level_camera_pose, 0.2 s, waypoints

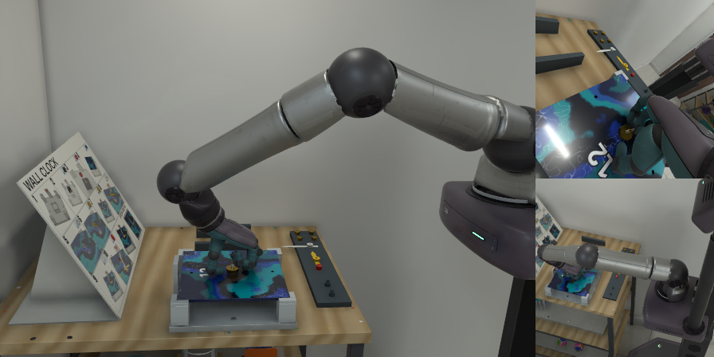R -50 459 874, -1 100 0, 89 1 46, 23, tips 16 20 106, 17 73 107, 6 44 73, -10 40 63, -22 40 58. Base. Camera 1352, 1 28 96, 100 -4 0
R487615469499600500589501546023t500500500i500500500m500500500r500500500l500500500 B500500500

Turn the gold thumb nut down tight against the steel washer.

R487614469500600500541500591022t500501500i500499501r500500502l500500501
